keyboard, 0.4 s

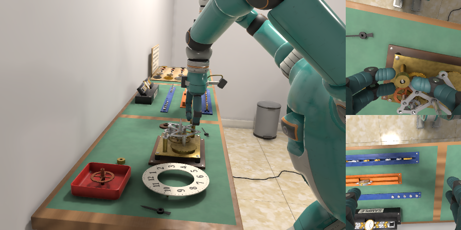R 124 143 1235, 0 100 0, -8 0 -100, 126, tips 0 -75 146, 12 74 147, -12 74 147. L 73 287 864, 0 100 1, 5 1 -100, 20, tips 0 19 129, 12 -18 131, -12 -18 131. Base. Camera 355, 1 30 96, 100 -5 0

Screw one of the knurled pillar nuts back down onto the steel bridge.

L> q3 x3 thumb 0 -3 0 index 0 3 0 middle 0 2 0
